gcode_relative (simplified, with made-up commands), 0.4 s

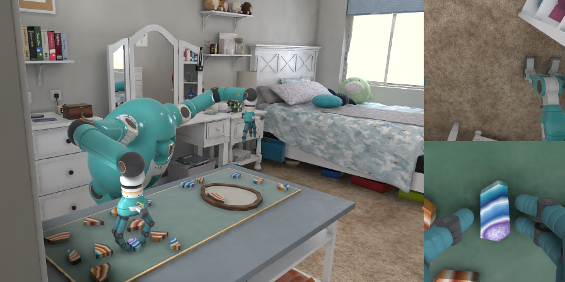R 452 -650 28, 0 0 -100, -44 -90 0, 38, tips 0 -28 145, 12 27 147, -12 27 147. L 428 406 110, 0 0 -100, 0 -100 0, 126, tips 0 75 145, 12 -74 147, -12 -74 147. Base. Camera 1044 -1413 575, -40 88 -25, 91 42 2

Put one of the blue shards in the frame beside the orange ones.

T1 G91 G1 X0.0 Y0.2 Z-1.1 A0.0 B0.0 C0.0 S27.2
T1 M100 (thumb) 0.0 3.5 0.9
T1 M100 (index) 0.0 -6.8 -0.3
T1 M100 (middle) 0.0 -6.8 -0.3
